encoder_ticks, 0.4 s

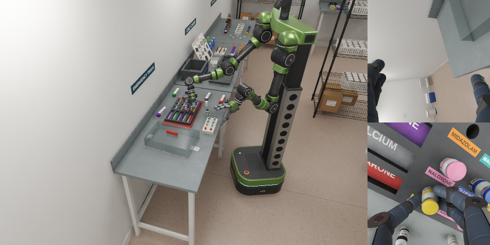R joints -9 40 43 39 -89 82, 663 -60 55, 0 -2 -100, 26 -97 2, 15, tips 0 -17 145, 12 15 147, -12 15 147. L joints 25 0 135 -1 -104 -2, 528 431 317, 86 40 -33, -31 -11 -94, 126, tips 0 75 145, 12 -74 147, -12 -74 147. Torso joints 736. Base. Camera 852 1838 1364, -5 -79 -61, -100 7 -2
1944,2506,2542,2487,1036,2979,15,0,-17,145,12,15,147,-12,15,147,2333,2043,3589,2038,867,2029,126,0,75,145,12,-74,147,-12,-74,147,736,0,0,2048

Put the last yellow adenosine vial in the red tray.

1944,2507,2538,2487,1039,2977,17,0,-19,145,12,17,147,-12,17,147,2333,2043,3588,2038,866,2029,126,0,75,145,12,-74,147,-12,-74,147,736,0,0,2048
